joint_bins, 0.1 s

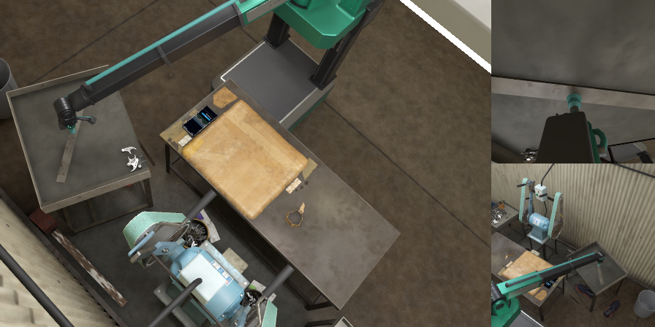R joints 19 71 296 296 0 -68 11, 1020 -325 18, 5 -2 -100, -50 -87 -1, 0. Torso joints 538. Camera 1281 562 1755, -36 -15 -92, -68 72 15

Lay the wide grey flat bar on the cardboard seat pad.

128 127 130 130 128 126 128 0 128
